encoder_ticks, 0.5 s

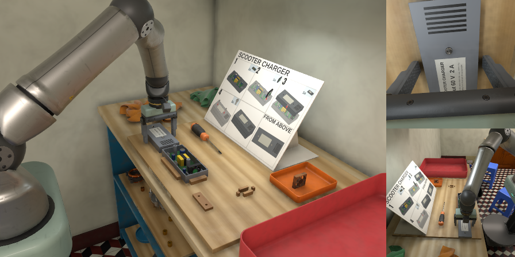R joints -14 55 33 90 -38 47 -27, 504 343 830, 0 0 -100, -100 -1 0, 96. Torso joints 535. Camera 119 -633 1391, 42 79 -45, 88 -47 1
1886,2674,2428,3069,1616,2584,1736,96,535

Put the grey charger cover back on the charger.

1885,2673,2427,3070,1616,2583,1738,64,535
